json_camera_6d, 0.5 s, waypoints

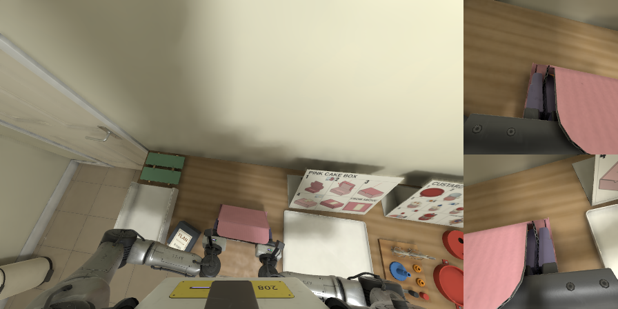R 158 343 688, 16 -59 79, 98 19 -6, 2. L -61 311 700, 12 -59 80, 99 11 -6, 2. Base. Head 0 69. Camera 932, 0 -36 -93
{"right": {"position": [0.158, 0.343, 0.688], "rotation": [0.115, -0.788, -0.604, 0.981, 0.185, -0.056], "gripper": 0.002}, "left": {"position": [-0.061, 0.311, 0.700], "rotation": [0.052, -0.798, -0.600, 0.992, 0.112, -0.062], "gripper": 0.002}, "base": [0.000, 0.000, 0.000], "head": [-0.001, 1.200]}

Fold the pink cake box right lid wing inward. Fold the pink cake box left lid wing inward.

{"right": {"position": [0.154, 0.383, 0.709], "rotation": [0.065, -0.555, -0.830, 0.983, 0.179, -0.042], "gripper": 0.000}, "left": {"position": [-0.066, 0.350, 0.722], "rotation": [0.005, -0.568, -0.823, 0.990, 0.117, -0.074], "gripper": 0.000}, "base": [0.000, 0.000, 0.000], "head": [-0.001, 1.200]}
